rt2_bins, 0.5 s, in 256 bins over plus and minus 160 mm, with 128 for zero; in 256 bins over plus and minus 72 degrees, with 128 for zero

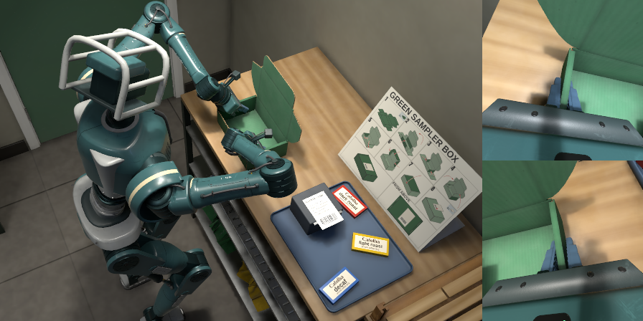R 465 -95 32, 66 -1 -75, -3 -100 -1, 16. L 487 129 33, 65 -2 -76, -3 -100 1, 9. Base. Camera -161 -985 1490, 30 51 -81, 88 -47 3

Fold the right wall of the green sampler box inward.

0 127 128 157 128 128 127 113 123 128 142 128 128 128 185 128 128 128
